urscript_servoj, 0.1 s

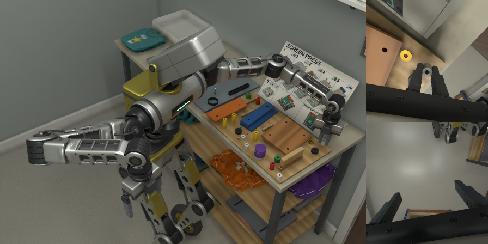R joints 30 112 -7 127 -60 97 -148, 265 -365 1090, 0 0 -100, 0 100 0, 110. L joints 85 58 -101 60 -85 75 -80, 503 481 851, 1 0 -100, 99 16 1, 18. Torso joints 396. Base. Camera 828 -842 2051, -48 57 -66, 77 64 -1
servoj([0.5229, 1.9490, -0.1224, 2.2135, -1.0484, 1.6978, -2.5887]) # right
rq_move(0) # right
servoj([1.4831, 1.0194, -1.7629, 1.0443, -1.4774, 1.3088, -1.3937]) # left
rq_move(213) # left
set_torso([0.396])
set_base([0.000, 0.000, 0.0000])

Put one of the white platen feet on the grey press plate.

servoj([0.5252, 1.9486, -0.1245, 2.2158, -1.0490, 1.6968, -2.5873]) # right
servoj([1.5668, 1.1527, -1.7742, 1.2154, -1.4973, 1.3753, -1.3297]) # left
rq_move(228) # left
